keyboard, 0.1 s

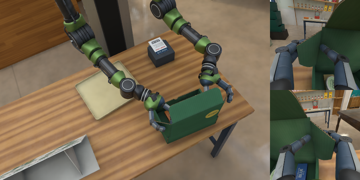R 38 945 414, 44 18 -88, -90 0 -44, 25, tips 0 -20 142, 12 22 144, -12 22 145. L 276 944 516, 33 18 -93, -94 0 -34, 36, tips 0 21 146, 12 -31 147, -12 -32 147. Base. Camera 1141, -9 84 53, 99 10 0

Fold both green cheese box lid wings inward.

R> d1 w4 e1 x24 thumb 0 2 0 index 0 -3 0 middle 0 -3 0 L> a4 w2 q1 x7 thumb 0 -2 0
